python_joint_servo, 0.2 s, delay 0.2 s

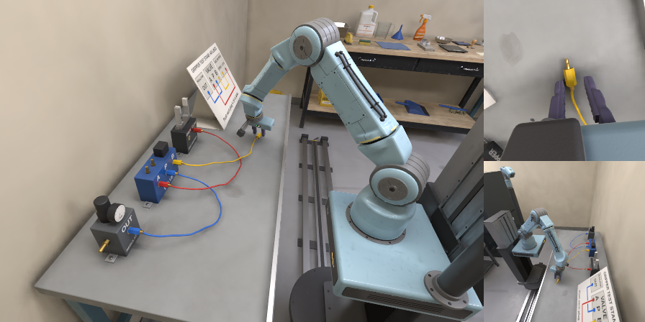R joints 30 44 -9 100 -36 37 82, 474 -377 34, -9 -34 -93, -97 26 0, 28. Torso joints 531. Camera 383 562 608, 12 -78 -62, -98 -18 4
arm.servo_j([0.523, 0.766, -0.148, 1.740, -0.626, 0.644, 1.430])
arm.gripper.move(0.028)
torso.move(0.531)

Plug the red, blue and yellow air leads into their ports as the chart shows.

arm.servo_j([0.518, 0.797, -0.158, 1.744, -0.622, 0.601, 1.453])
